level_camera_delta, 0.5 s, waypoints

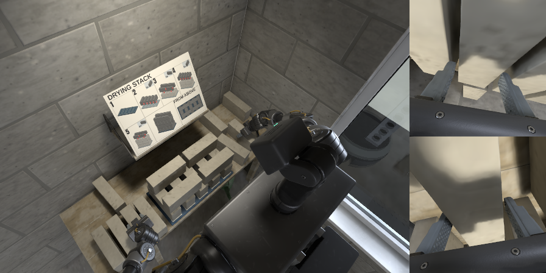R 309 1303 918, -26 92 29, -75 0 -66, 74. L -263 1274 355, -42 75 51, -73 6 -68, 63. Base. Camera 2068, 5 83 56, 100 -5 0

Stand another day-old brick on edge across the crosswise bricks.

R497501502500500500500 L499495501497500501500 B500500500
